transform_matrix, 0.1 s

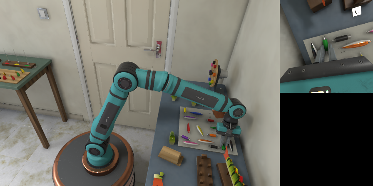R 816 0 24, -1 -24 -97, -100 1 0, 13. Base. Camera 518 -733 875, -18 77 -61, 97 22 0
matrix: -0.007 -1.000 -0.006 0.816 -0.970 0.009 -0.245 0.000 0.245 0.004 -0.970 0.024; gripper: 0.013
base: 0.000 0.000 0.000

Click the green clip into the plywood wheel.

matrix: 0.017 -1.000 0.003 0.814 -0.971 -0.018 -0.240 0.008 0.240 0.001 -0.971 0.044; gripper: 0.000
